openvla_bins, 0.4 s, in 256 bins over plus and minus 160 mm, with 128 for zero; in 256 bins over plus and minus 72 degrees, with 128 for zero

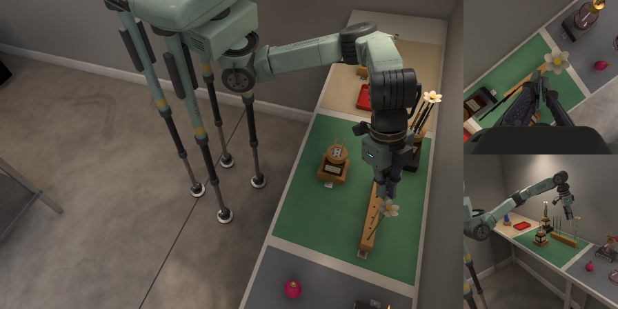R 334 76 707, 23 77 59, -88 43 -22, 2. Base. Camera 868, -12 -58 -81

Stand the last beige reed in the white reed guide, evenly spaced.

119 71 143 130 135 137 0 128 128 128
